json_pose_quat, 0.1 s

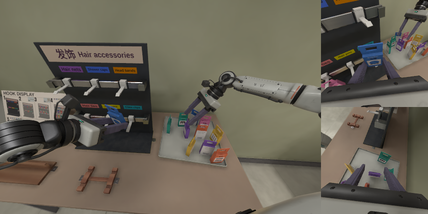R 514 -308 167, 13 53 -84, 97 -25 0, 73. L 500 44 252, 58 -57 -59, -70 -71 0, 57. Base. Head -18 38. Camera 152 -27 577, 75 -24 -62, -31 -95 0
{"right": {"position": [0.514, -0.308, 0.167], "rotation": [0.176, -0.759, -0.586, -0.224], "gripper": 0.073}, "left": {"position": [0.500, 0.044, 0.252], "rotation": [0.173, 0.824, -0.337, 0.420], "gripper": 0.057}, "base": [0.000, 0.000, 0.000], "head": [-0.314, 0.664]}

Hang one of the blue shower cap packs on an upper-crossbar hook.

{"right": {"position": [0.518, -0.318, 0.160], "rotation": [0.154, -0.774, -0.577, -0.209]}, "left": {"position": [0.520, 0.102, 0.274], "rotation": [0.114, 0.876, -0.242, 0.402], "gripper": 0.053}}
